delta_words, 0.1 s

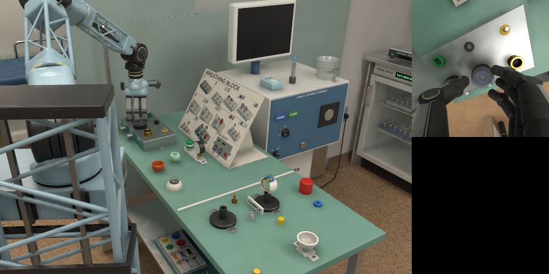R -287 691 1587, -1 100 1, 5 1 -100, 58, tips 0 -37 176, 30 31 177, 0 45 179, -30 30 176. Base. Camera 790, 0 45 89, 100 0 0

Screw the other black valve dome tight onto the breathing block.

R right 1 up 18 tipaway 0 open 10t500493500i500511501m500501499r500510502 B500500500
